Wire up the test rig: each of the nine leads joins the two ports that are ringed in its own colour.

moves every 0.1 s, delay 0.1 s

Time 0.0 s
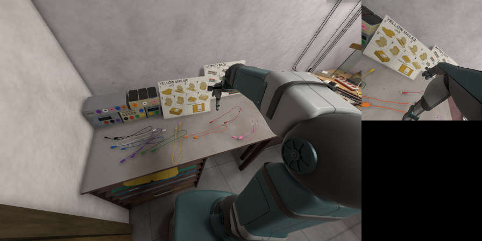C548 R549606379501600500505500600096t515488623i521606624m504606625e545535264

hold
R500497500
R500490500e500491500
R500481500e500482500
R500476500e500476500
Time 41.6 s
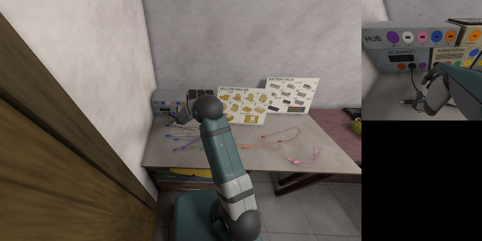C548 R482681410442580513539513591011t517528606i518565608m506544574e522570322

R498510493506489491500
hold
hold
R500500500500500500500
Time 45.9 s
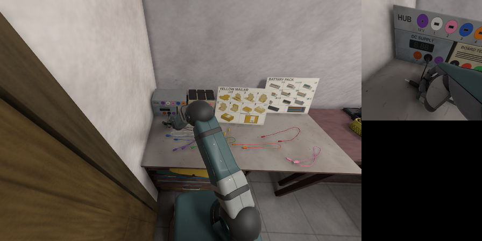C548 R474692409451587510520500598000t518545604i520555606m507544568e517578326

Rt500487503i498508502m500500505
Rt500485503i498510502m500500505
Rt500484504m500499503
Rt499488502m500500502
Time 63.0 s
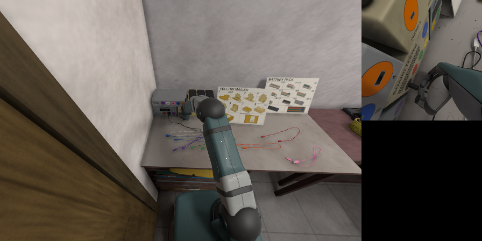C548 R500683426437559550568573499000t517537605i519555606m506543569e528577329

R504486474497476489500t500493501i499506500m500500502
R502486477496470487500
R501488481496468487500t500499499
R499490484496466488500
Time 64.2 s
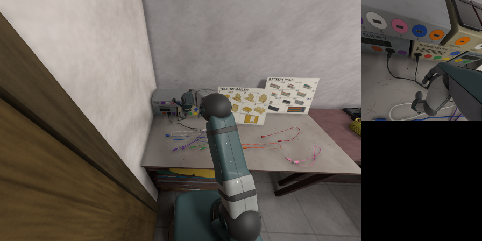C548 R500672403462585465544550574013t518527606i517567608m506543574e529569324

R495496491495465495500
R495496492495465495500
R495496493495465496500
R495497493495465497500
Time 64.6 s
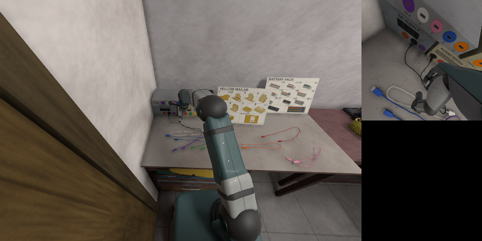C548 R500671399491584447508554584013t518527606i517567608m506543574e527572325

R495497493495467497500
R497499495496478498500
hold
R500500500500499500500
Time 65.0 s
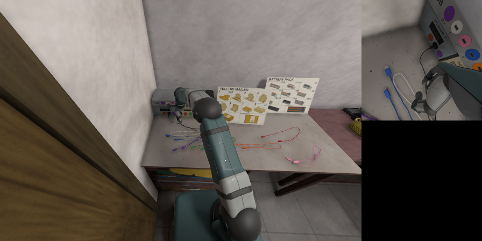C548 R499669396518580444475559576013t518527606i517567608m506543574e524576327

hold
hold
R498499497498486499500
R496499494496472499500
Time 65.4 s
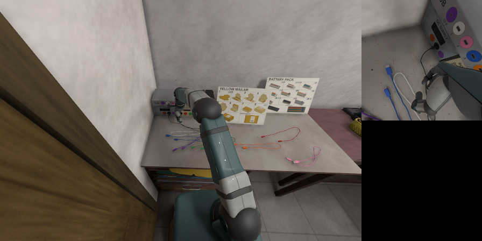C548 R499669396520580444473560576013t518527606i517567608m506543574e524576327

R495499492494465499500
R495500492493465499500
R495501492493465500500
R495503490492465500500
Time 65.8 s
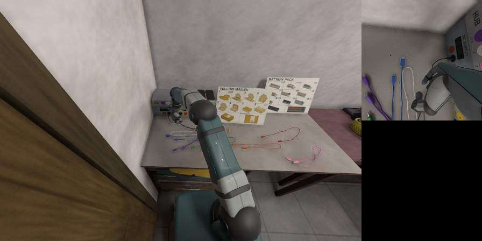C548 R498669394546576453443565550013t518527606i517567608m506543574e521579328

R495504490492465501500
R495504490492465502500
R495505490491465502500
R496505489490466503500
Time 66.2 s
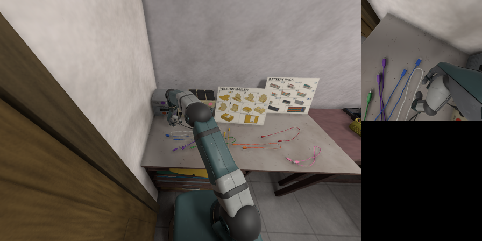C548 R496670390563573473427567509013t518527606i517567608m506543574e517582328

R496506489490466503500
R495506489490466504500
R495506489489466505500
R496506488489467505500
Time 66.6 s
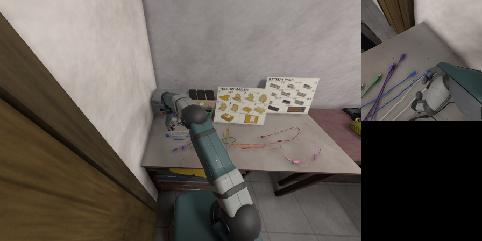C548 R495673387567574495430562464013t518527606i517567608m506543574e513585328

R497507488488467506500
R497508488488467507500
R496508488487468507500
R496508488486468508500
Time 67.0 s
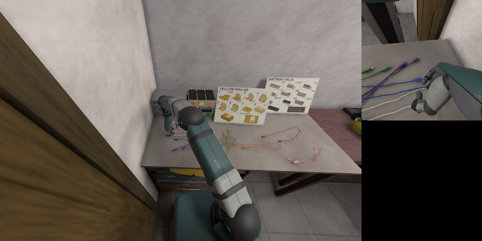C548 R493676383558580512451547427013t518527606i517567608m506543574e510586327

R497508488485469509500
R498508488485469510500
R497508489485470510500
R497509489484470511500
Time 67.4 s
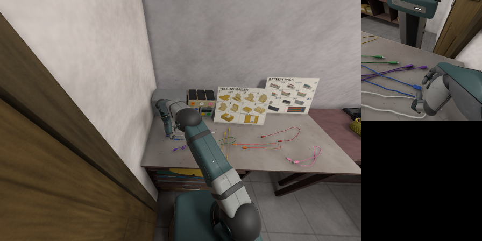C548 R491680378541590517485525404013t518527606i517567608m506543574e508587327

R497509489484472511500
R497509490485475511500
R498506493488481509500
R499504495492487506500
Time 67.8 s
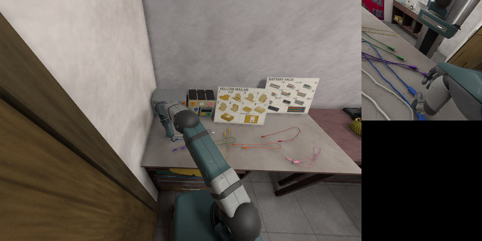C548 R488684373521597509520504402013t518527606i517567608m506543574e506590327

R500502498496494503500
R500501499
R500500500
hold
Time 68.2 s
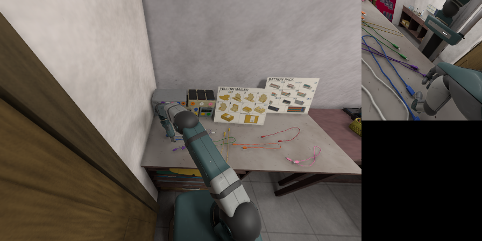C548 R488685372517598505528500404013t518527606i517567608m506543574e506592327

R501500500
R505502501500501500500
R509505502500502500500
R510512503500502500500
R509517503500502500500
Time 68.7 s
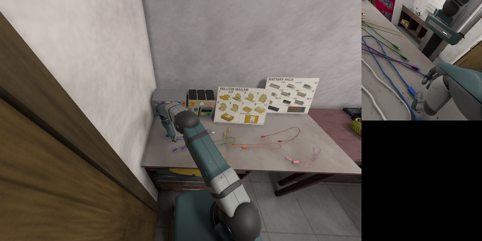C548 R490685373517598505526500403013t518527606i517567608m506543574e507592328

R505517502
R502514500t500505500i501495500
R500509499
R499505499
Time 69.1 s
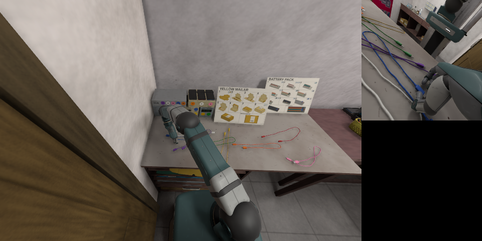C548 R492691373517599504524500403013t518527606i517567608m506543574e508596330

R499502500i500495500
Ri500495500
Rt499502500i500495500
R499501500t500503500i501495500
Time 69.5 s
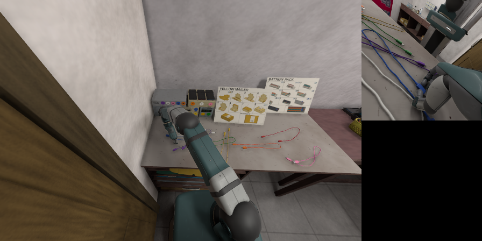C548 R492693373517598504524500403004t518532606i518560608m506543574e507596330

Rt500503499i501497499
Rt501510495i502490494m500500498
R499501500t502517490i503484489m500500497
R499501500t502518490i503482489m500500497
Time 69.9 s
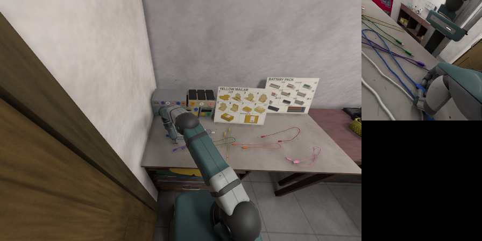C548 R492693373517598504525500403002t518534606i519557608m506543574e507597330

Rt502518490m500500497
Rm500500497
Rt502519489i503482488m500500497
Rm500500497
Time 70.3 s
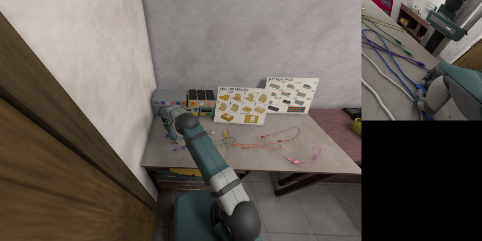C548 R492693374517598504525500403001t518534606i519557608m506543570e507597330

R500500500
R501493500500501500500m500500497
R505483500502503499500
R519469500506512496500t502516491i503484490m500500497
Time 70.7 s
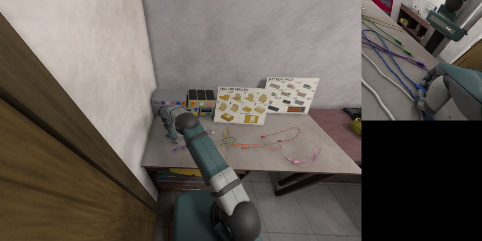C548 R492692373517598504524500403001t517534606i519557608m506543566e508596330

R533461501511520494500t502512494i502488493m500500497
R543462502514527492500t502510495i502489494m500501498
R546468502514531491500t502512494i503488493
R548474502514533491500t502514492i503486491m500502500
